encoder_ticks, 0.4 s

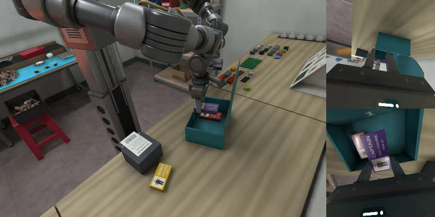R joints 75 -1 -107 85 -72 -14 -9, 442 -1 120, 1 0 -100, 9 -100 0, 51. L joints 46 54 -81 105 -37 4 38, 412 194 124, 5 -70 -71, 100 7 0, 29. Torso joints 885. Base. Camera 633 -569 596, -44 65 -62, 87 48 -12
2896,2033,828,3012,1232,1887,1943,51,2567,2665,1126,3239,1629,2089,2485,29,885,0,0,2048

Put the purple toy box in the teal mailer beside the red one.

2858,2018,800,2921,1281,1884,1871,47,2567,2665,1126,3239,1629,2089,2485,29,885,0,0,2048
